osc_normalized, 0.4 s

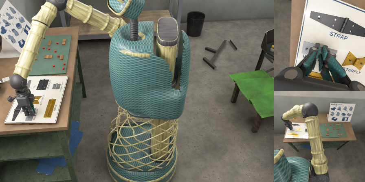R 635 266 38, 0 0 -100, 7 -100 0, 8. Base. Camera -41 1354 1208, 4 -74 -67, -100 -5 0

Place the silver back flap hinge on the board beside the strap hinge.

[0.000, 0.000, 0.000, 0.000, 0.000, 0.000, 0.62, 0.000, 0.000, 0.000]
